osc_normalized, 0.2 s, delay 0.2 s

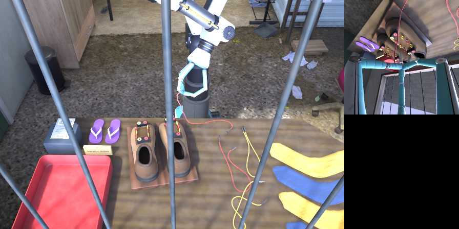R 448 -170 1027, 42 -51 -75, 90 32 29, 0, tips 0 -4 166, 3 4 167, -5 3 167. Base. Camera 1298 -304 1835, -69 8 -72, 14 99 -2

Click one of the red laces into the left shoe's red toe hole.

[-0.005, -0.253, -0.119, -0.022, 0.000, -0.019, 0.70, 0.000, 0.000, 0.000, 0.000, 0.000, 0.000, 0.000, 0.000, 0.000, 0.000, 0.000, 0.000]
